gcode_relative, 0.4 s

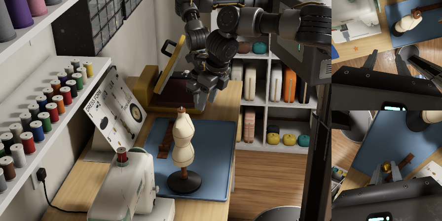R 454 -108 246, 0 0 -100, 90 44 -1, 24. L 543 278 473, 17 -19 -97, -76 -65 0, 50. Base. Camera 904 1485 1167, -16 -85 -50, -98 21 -5

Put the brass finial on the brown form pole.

T1 G91 G1 X53.2 Y63.2 Z59.8 A0.0 B0.0 C0.0 S0.0
